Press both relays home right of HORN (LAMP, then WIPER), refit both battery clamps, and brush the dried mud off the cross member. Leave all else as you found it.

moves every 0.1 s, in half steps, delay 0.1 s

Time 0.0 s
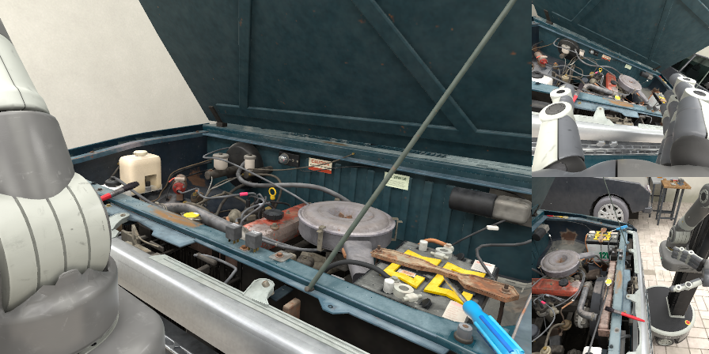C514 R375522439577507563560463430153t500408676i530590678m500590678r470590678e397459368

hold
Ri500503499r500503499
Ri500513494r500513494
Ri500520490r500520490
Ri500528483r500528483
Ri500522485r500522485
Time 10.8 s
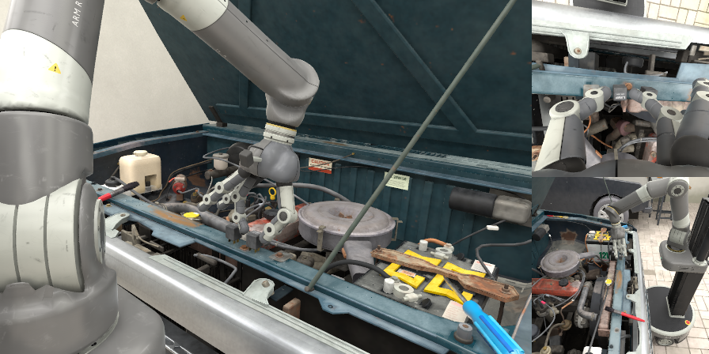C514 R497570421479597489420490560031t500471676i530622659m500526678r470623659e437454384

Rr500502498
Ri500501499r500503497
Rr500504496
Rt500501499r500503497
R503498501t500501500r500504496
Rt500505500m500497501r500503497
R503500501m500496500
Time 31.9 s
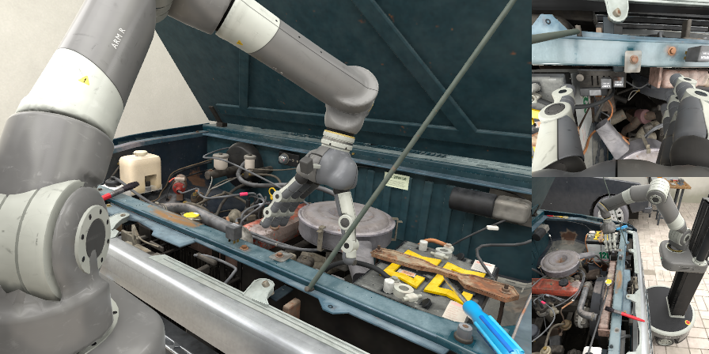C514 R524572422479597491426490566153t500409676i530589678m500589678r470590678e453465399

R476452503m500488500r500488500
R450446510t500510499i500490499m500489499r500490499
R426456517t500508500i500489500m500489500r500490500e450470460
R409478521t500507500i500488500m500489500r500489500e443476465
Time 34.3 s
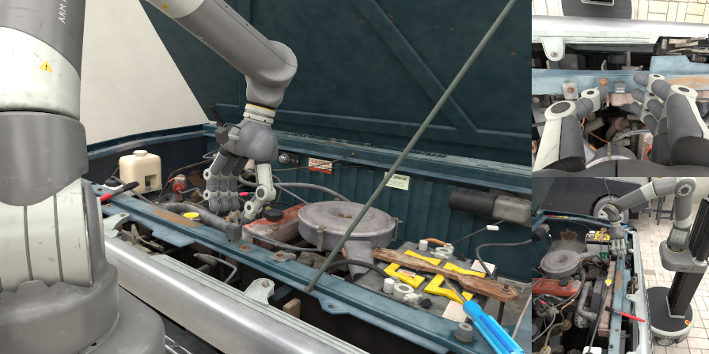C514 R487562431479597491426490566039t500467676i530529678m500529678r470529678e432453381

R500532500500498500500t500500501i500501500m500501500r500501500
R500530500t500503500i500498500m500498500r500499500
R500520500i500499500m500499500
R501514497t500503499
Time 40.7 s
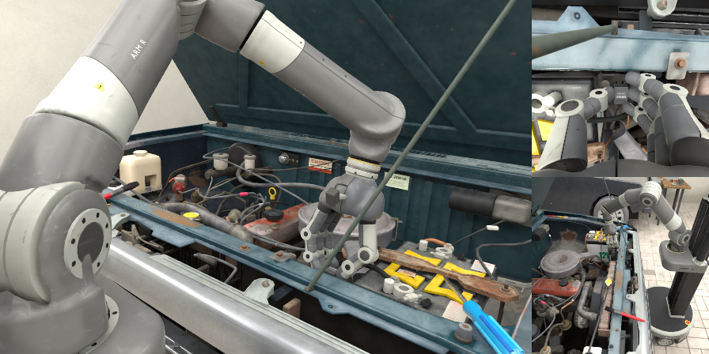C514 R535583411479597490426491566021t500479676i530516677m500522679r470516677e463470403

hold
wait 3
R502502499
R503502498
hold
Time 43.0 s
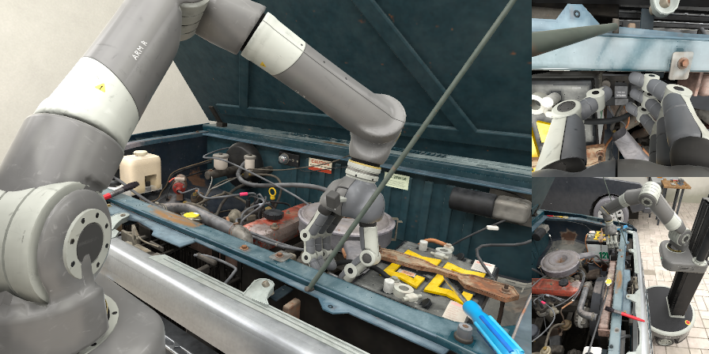C514 R535584411479597490426491566032t500472676i530524678m500528679r470523678e463470403

Rr500502500
R500496500
R500486500i500501500
R500482500e492496498
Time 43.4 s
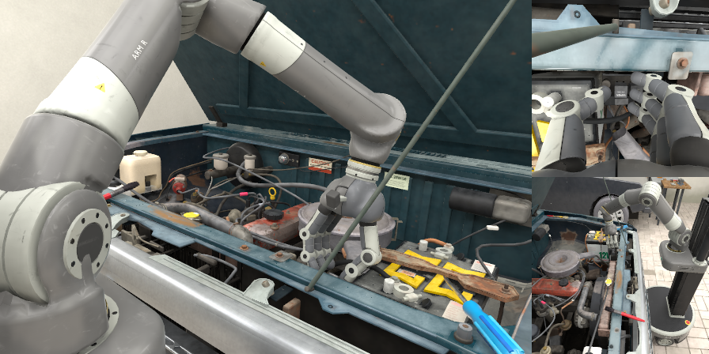C514 R535582411479597490426491566032t500471676i530526678m500526678r470526678e463470402

R500486500
R499492503
R500496500
hold
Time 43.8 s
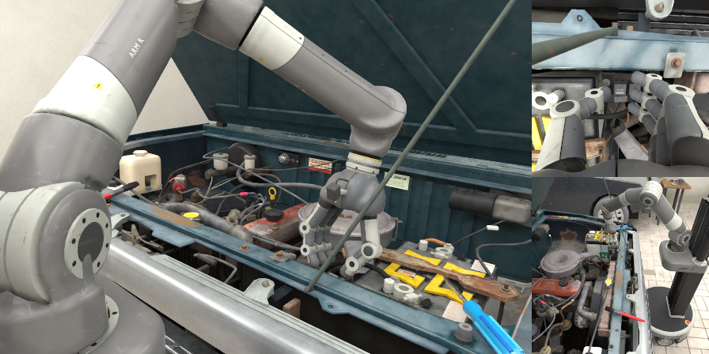C514 R535580411479597490426491566032t500471676i530526678m500526678r470526678e462469402

hold
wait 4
R495500508506512494500
R488498515512526488500
R483498515513530487500
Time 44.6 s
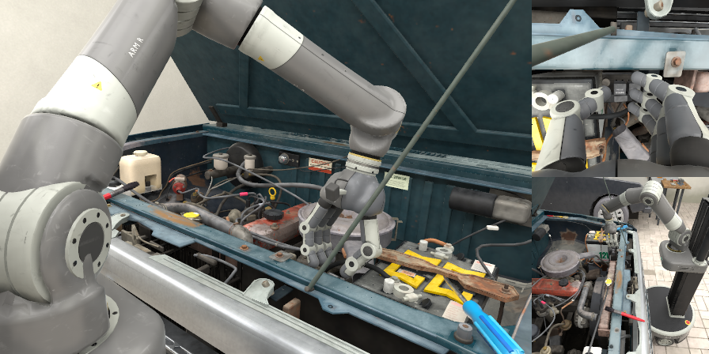C514 R534580412482598494430491571032t500471676i530526678m500526678r470526678e459467400

R484500517513530487500
R485500518513530487500e458484489
R486500516513526487500e460488492
R491502508507516493500
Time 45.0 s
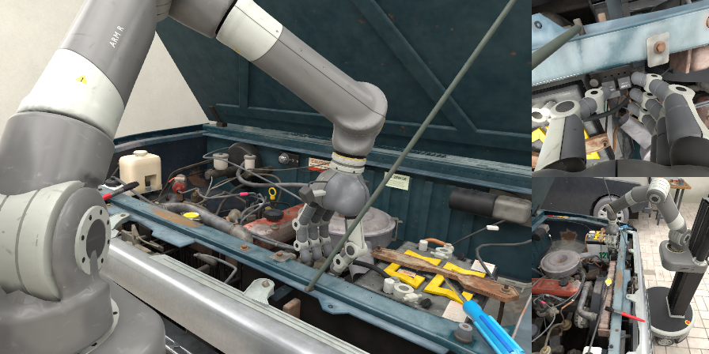C514 R531580416492599508447489584032t500471676i530526678m500526678r470526678e450464398

R497508502
R500512500
R500510500
R500510500
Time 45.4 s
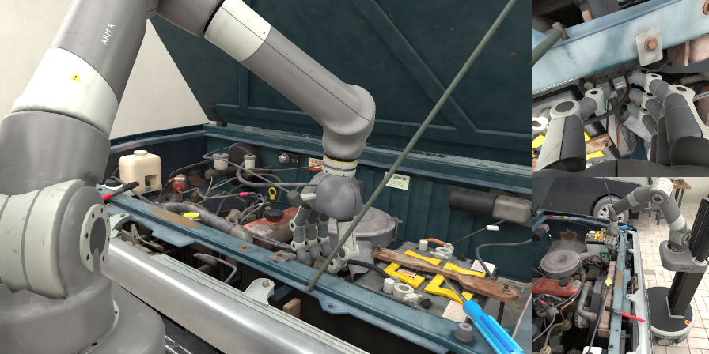C514 R531582417494599510451489587032t500472676i530526678m500526678r470526678e450464399

R500512500
R500514500
R499516503
R501516502t500496501
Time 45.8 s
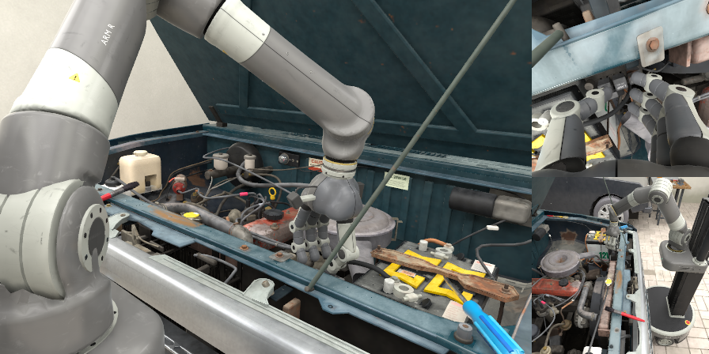C514 R530583417494599509451489587030t500473675i530526678m500526678r470526678e450465399

R498510501t500496501
Rt500496502
R499510503t500495502
hold
Rt500494503
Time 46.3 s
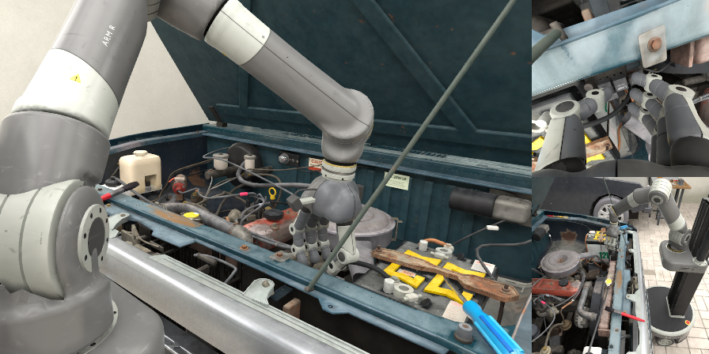C514 R531583417495599509451490587030t500474675i530526678m500526678r470526678e450465399

Rt500493503
hold
Rt500493503
R500510500t500492503
R500508500
R502506499t500492503
R502504499t500491503
R503504498
hold
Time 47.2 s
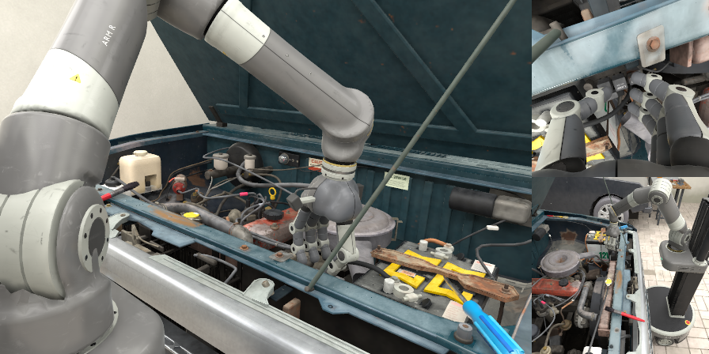C514 R531583417494599509451489587031t500472676i530526678m500526678r470526678e450464399

R501504497
hold
Rt500492502
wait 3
R500504500
hold
hold
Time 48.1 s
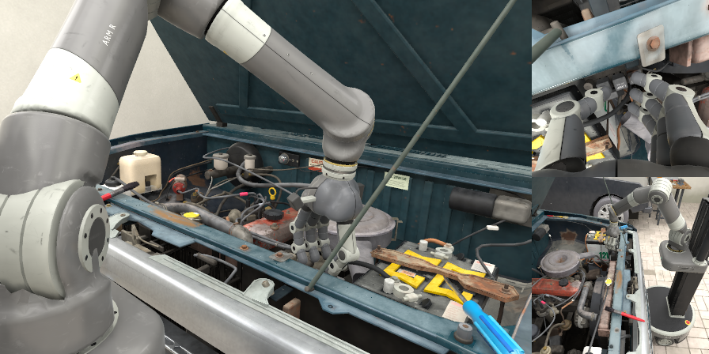C514 R531583417494599510451489587033t500471676i530526678m500526678r470526678e450464399

R499504498t500493501
hold
R500504500t500494501
R500504500
Rt500496501
hold
Rt500497501
hold
Rt500498500
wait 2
Rt500498501
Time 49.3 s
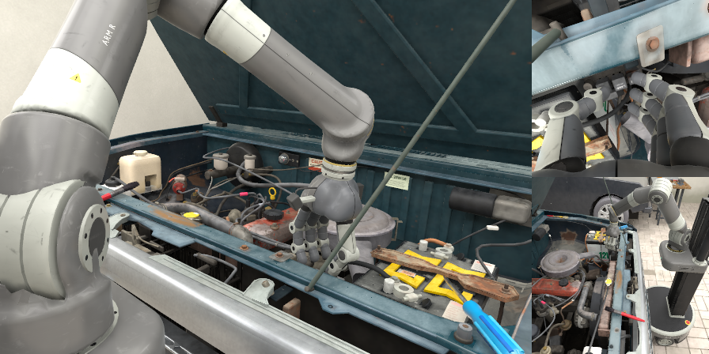C514 R530583417494599510451489587034t500470676i530526678m500526678r470526678e450464399

R498502501t500499501
R499502503
hold
R499504503t500500501
R499504506
Rt500501500
R499504503
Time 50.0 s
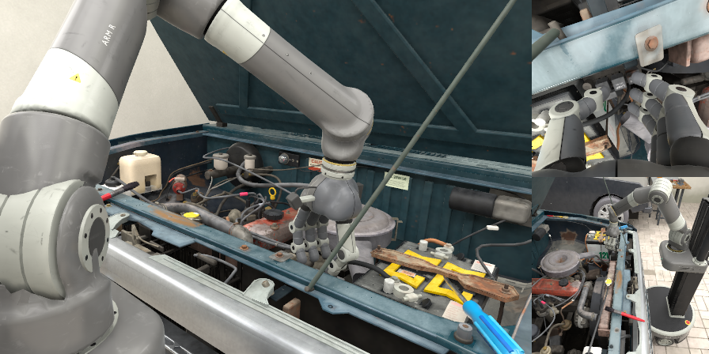C514 R530583418495599509451489587034t500469677i530526678m500526678r470526678e450464399

hold
Rt500502500
Rt500502500
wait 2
R499506503t500502499
R499508503t500502499
R500508504
R500510504t500502500
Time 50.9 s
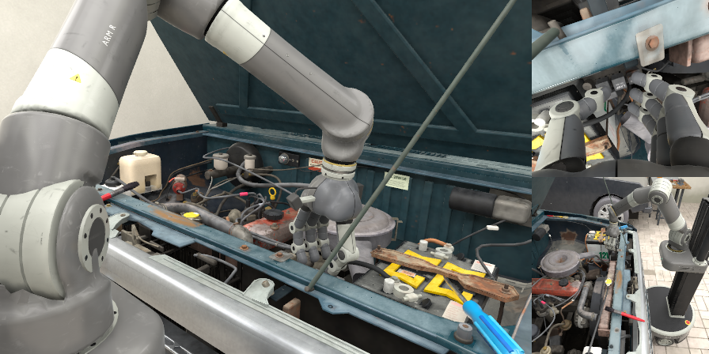C514 R531583418495599509451489587032t500472675i530526678m500526678r470526678e450465399

R500510504
R499512506
Rt500500501
hold
hold
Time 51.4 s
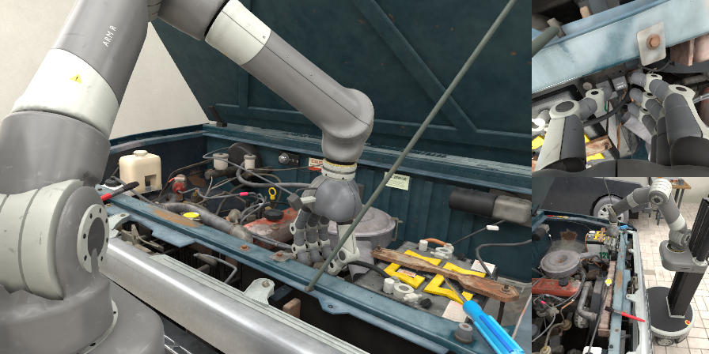C514 R531583418495599509451490587030t500473675i530526678m500526678r470526678e450465400

R499508506t500499501
R499506506t500499502e501502502
R498502504t500499502
R498502504
R499502503t500499501
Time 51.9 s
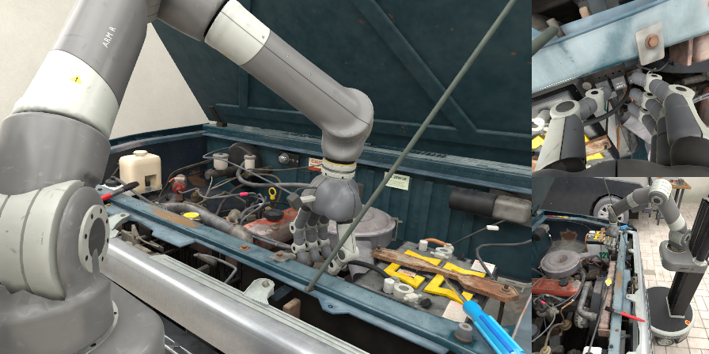C514 R531583418495599509451490587032t500472676i530526678m500526678r470526678e450465400

R499502503
hold
hold
Rt500500499
hold
Rt500501499
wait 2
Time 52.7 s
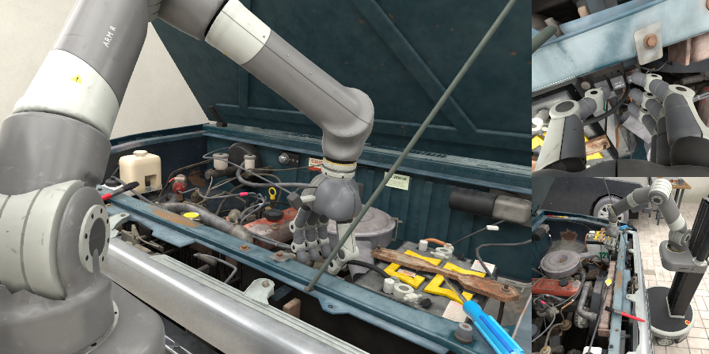C514 R531583418494599510451489587032t500471676i530526678m500526678r470526678e450465399

R497500499
R495502496
R498504497
R501506497
R502510499
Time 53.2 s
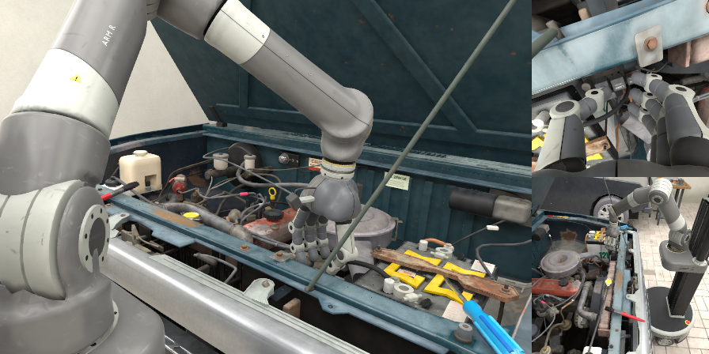C514 R530583418494599510451489586030t500473675i530526678m500526678r470526678e450465399

R500512500
R500514500
R498514501t500497502
R499516503t500495502
R499518503t500494503
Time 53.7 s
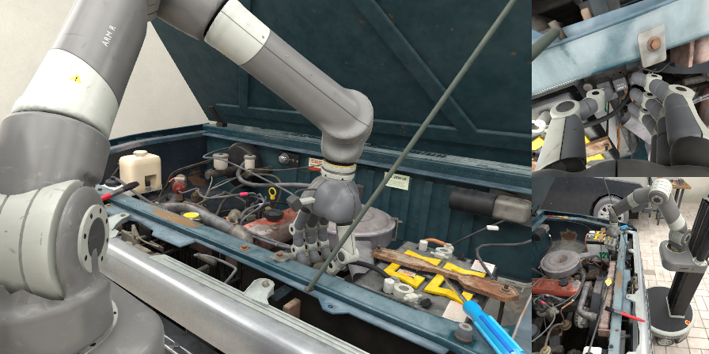C514 R531583417495599509451490587028t500476674i530526678m500526678r470526678e450465399

Rt500493503
hold
Rt500491504
hold
Rt500490504
Rt500489504
R499514503
R498496501t500489504
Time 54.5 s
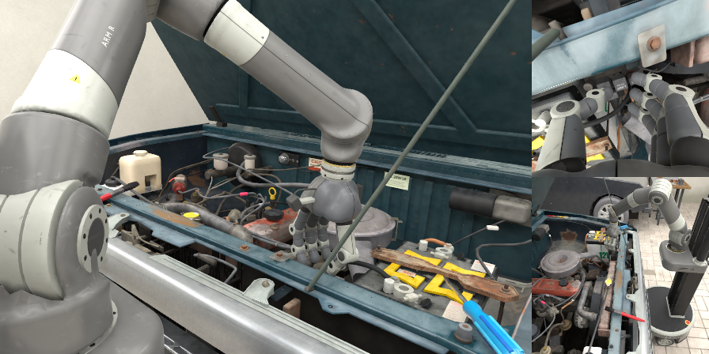C514 R531583417495600508451490587029t500475674i530526678m500526678r470526678e450465400

R502476499504498502500t500485504i500504500m500503500r500504500e499488487
R503468498499490506500t500487502
R502468499490482511500t500498499i500504500m500504500r500504500
R504474502487478513500t500501498i500505500m500506500r500506500
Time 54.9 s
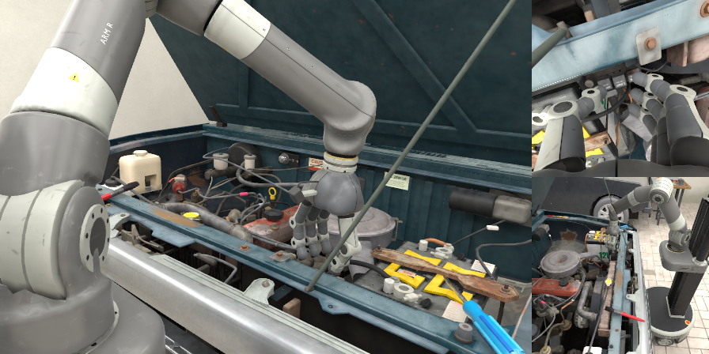C514 R530578417492599507447490584045t500461678i530529678m500529678r470529678e451464398

R504478502487478513500
R503486501491488508500
hold
Ri500501500
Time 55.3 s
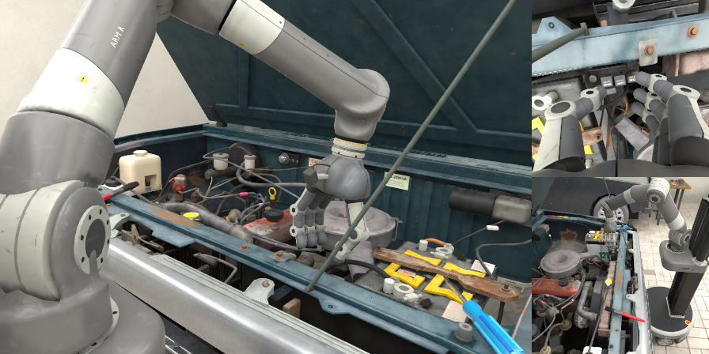C514 R531574418484599498438492578047t500464676i530533678m500534678r470534678e454465399

hold
Ri500501500
Rt500492502i500513502m500508502r500514503
Rt500474505i500537503m500526505r500542503
Rt500455503i500573489m500544503r500564494
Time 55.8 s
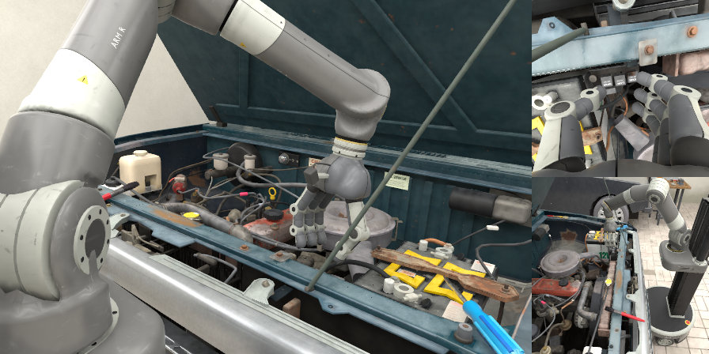C514 R531574417484599498438492578055t500460677i530541680m500538679r470542680e454465399

Rt500454498i500568483m500545498r500571479
Rt500465495i500546482m500532495r500550477
Rt500482495i500520488r500524486
Rt500491497i500512491r500511491
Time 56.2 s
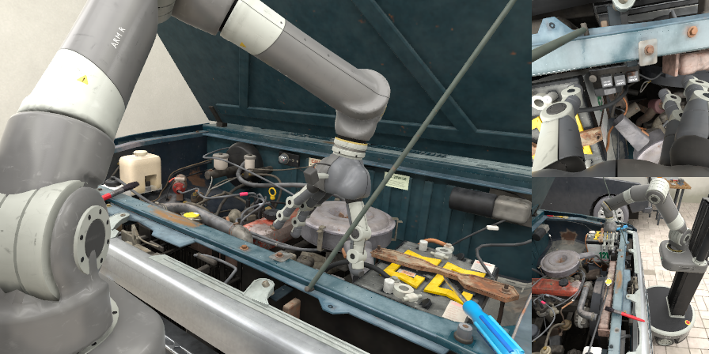C514 R531574417484599498438492578151t500413678i530614665m500587679r470617663e454465399

Ri500509493
R503498501t500502499m500497500
R520490506504502495500t500511500m500488500
R544480510507504489500
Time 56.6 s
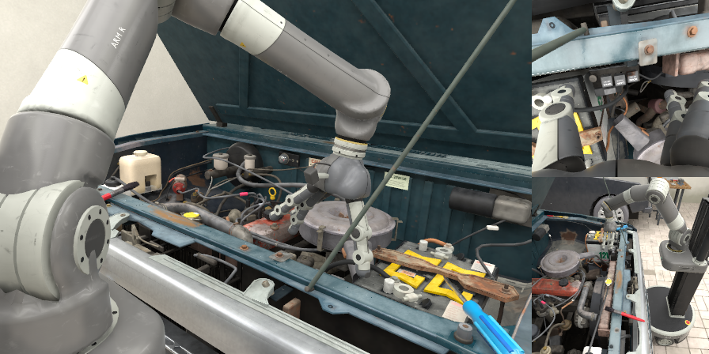C514 R532574418485599498438492578153t500410677i530625657m500588679r470624657e455465399

R565468514508508483500t500510499m500490499e509504504
R580462519511512479500t500508499m500490499e511508507
R585466523512512478500t500507499m500489499e516510507
R589470523512512478500t500506500m500489500
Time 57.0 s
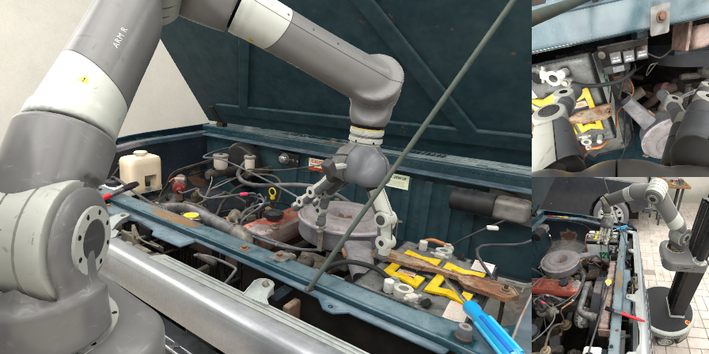C514 R547567422498600506443494582126t500423676i530625657m500572678r470624657e458467400

R594482522507516484500t500507500m500488500
R596496526502518492500t500507499m500487500
R597512527501520497500t500508499m500488500e571562536
R596520526498522501500t500508499m500488500e582574534
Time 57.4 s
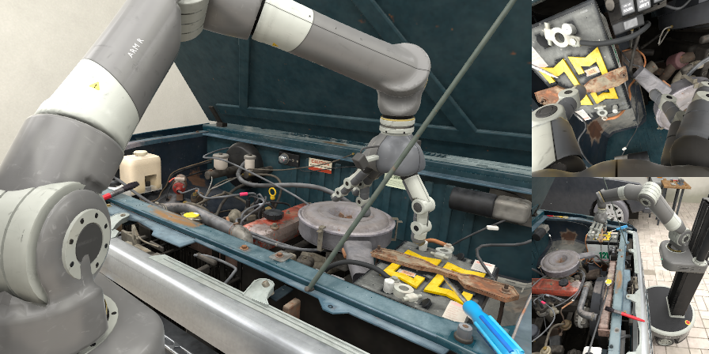C514 R568564427507599509453496588104t500431676i530625657m500558678r470624657e470476406

R596526526497520502500t500509500m500488496e590578524
R595530524497520502500t500509500m500488491e593580511
R586530522498520501500t500510500m500487484e591576498
R575526519498516501500t500510500m500488486e584572488
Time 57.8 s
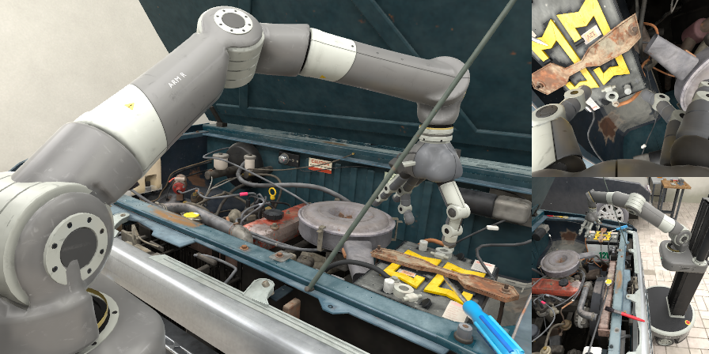C514 R589570433506600504468498595079t500440676i530625657m500542672r470624657e491494408

R556518515501512502500t500510500m500489491e566556485
R537514510501508502500t500512493m500490497
R519506507502504499500t500512489m500489500
R507502503t500512485m500495500
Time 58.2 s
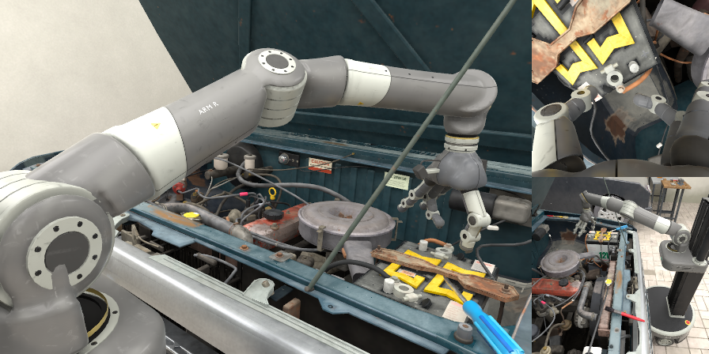C514 R600573435504600502476499597051t500453673i530625657m500528660r470624657e503504405

Rt500512487m500495500
Rt500510492m500497500
Rt500507497
Rt500506500
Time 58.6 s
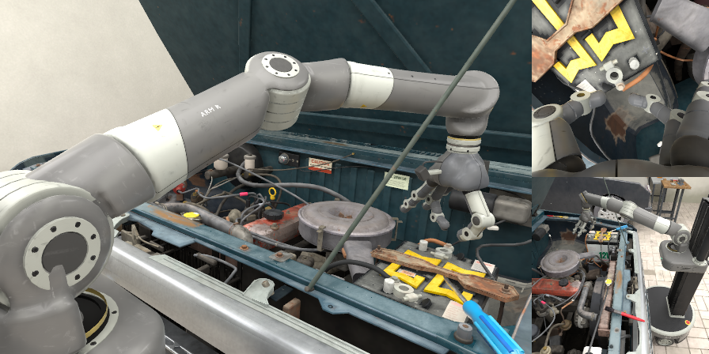C514 R601573435505600503476498597031t500468657i530625657m500522660r470624657e502504406

Rt500505501
Rt500507501
Rt500505500
Rt500500499m500499499
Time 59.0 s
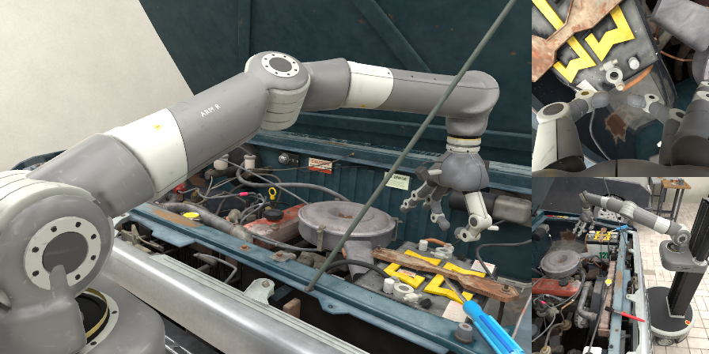C514 R601573436505600503476498597023t500475658i530625657m500521660r470624657e502504406

Rt500501499i500499501m500496498r500498502
Rt500502500i500500499m500499500r500501500
Rt500502499i500499500m500498499r500499501
R500502500500502500500t500503500i500501499m500499501r500501499
R500514500500508500500t500501499i500503497m500498499r500499501
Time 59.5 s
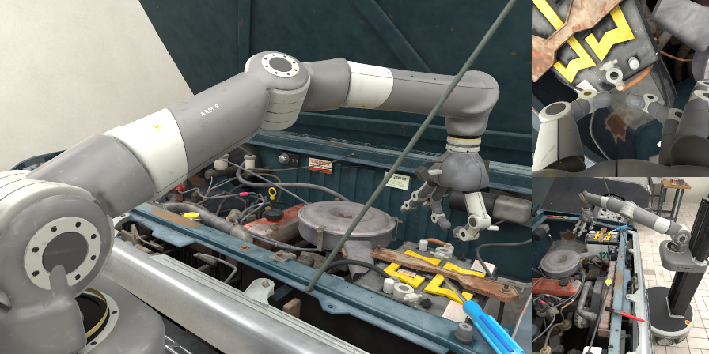C514 R601573436505600503476498597019t500476657i530620661m500519659r470624657e502504406

R500528500500514500500t500504499i500501499m500494498r500495505
R501530502500514500500t500501500i500504497m500499500r500501500
R500524500500510500500t500503499i500502498m500496498r500498502
R500516500t500502501i500505495m500502502r500503497
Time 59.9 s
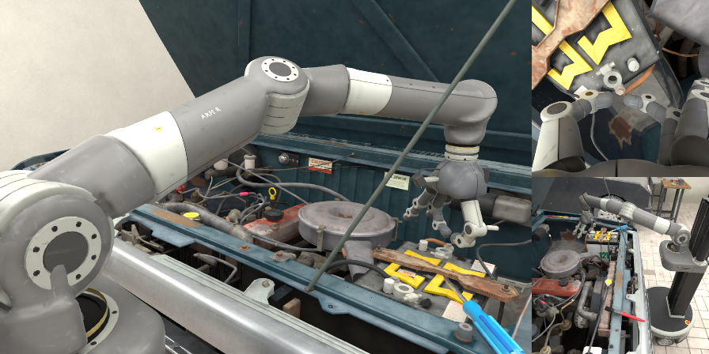C514 R601579436505600502485499599014t500479657i530621660m500515659r470623659e502506407

R500510500t500501500i500501498m500499500r500501499
R498506501t500501501i500502498m500503502r500502498
Rr500503497
hold
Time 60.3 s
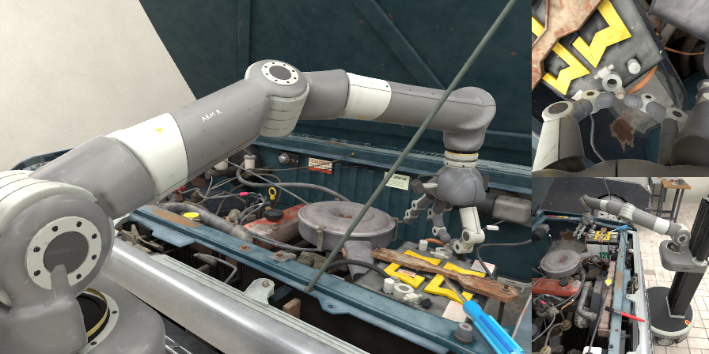C514 R601581436505600502486498599013t500480658i530624657m500516659r470622659e502507407

Rt500504500m500497501r500503497
Rt500505500m500496501
Rt500505500
Rt500504500m500495500r500503497
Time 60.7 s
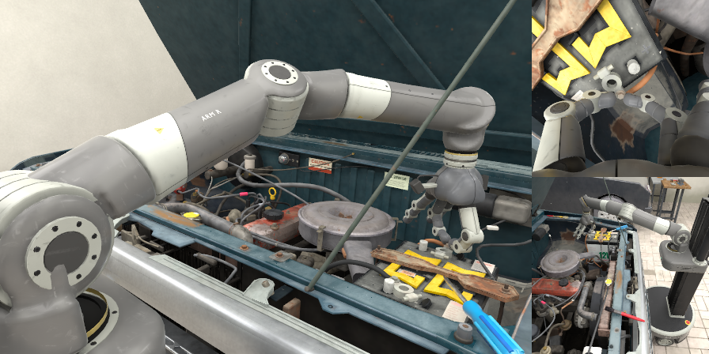C514 R601581436505600502486498599007t500483658i530624657m500514660r470622660e502506407

Rt500504500m500495500
Rt500499500m500494500
Rt500501499i500499501m500496498r500503497
Rt500507496i500496504m500488493r500501499
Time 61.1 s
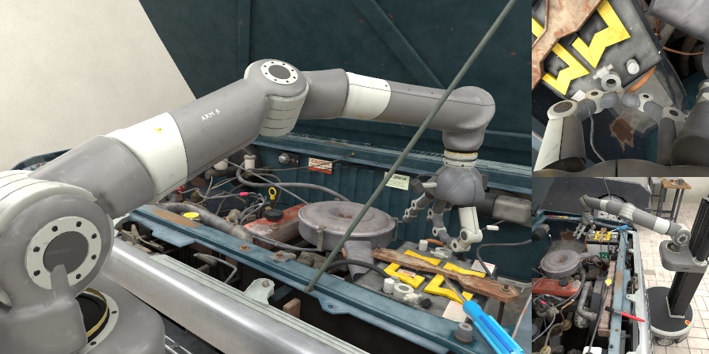C514 R601580436505600503486498599004t500484658i530624657m500512662r470621660e502506407

Rt500512493i500493506m500481488r500497502
Rt500515491i500492506m500478485r500494505
Ri500492506r500493505
Ri500492506r500495503
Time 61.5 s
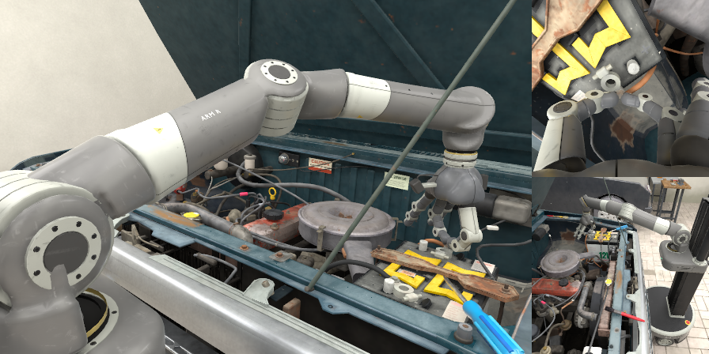C514 R601581436505600502486498599003t500485658i530616664m500512661r470613667e502506407

Ri500492505r500496503
Ri500492505r500493504
Ri500492505r500493504
Ri500492505r500496502
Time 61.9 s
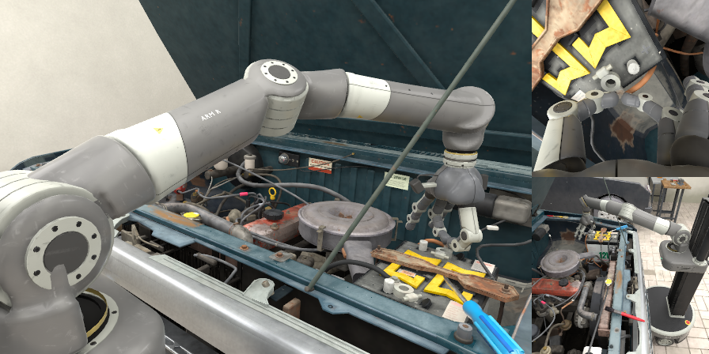C514 R601580436505600502486498599003t500485658i530607670m500512661r470605672e502506407

R502498499i500492505r500495502
R502492499i500492504r500495503
R500482500r500494503
R500470500m500477485r500495502
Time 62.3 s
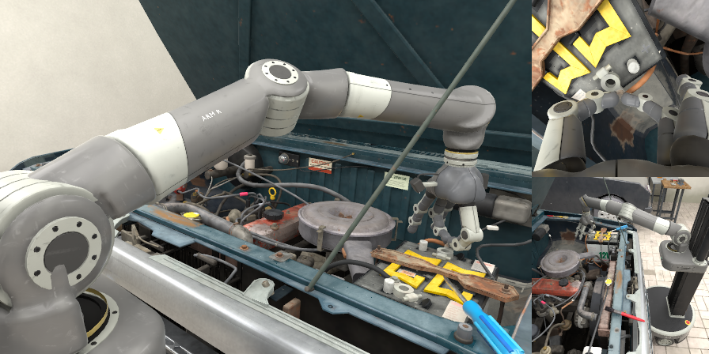C514 R601578436505600502486498599003t500486658i530597675m500512661r470599675e502506407

R499464498i500497501r500497501
R501464497r500497501
R502474496
R502484496
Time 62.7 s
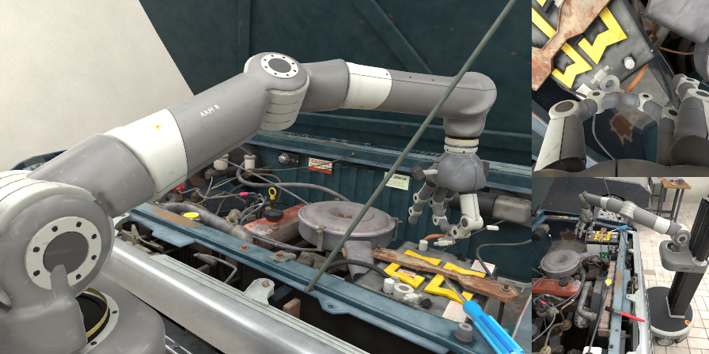C514 R600573436505600502486498599001t500489657i530594676m500513664r470596676e502504406

R493490504t500511493m500475481
R481490512500500500500
R474492519e479496515
R471494522e477498519
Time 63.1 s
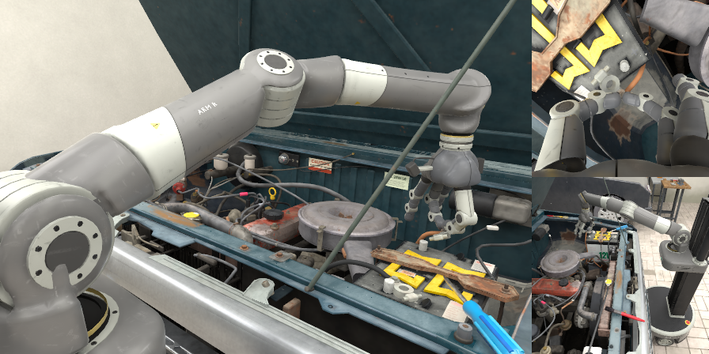C514 R597572439505600503486498599001t500489657i530594676m500513664r470595676e499502408

R473498521
R477498516
R486500508
hold
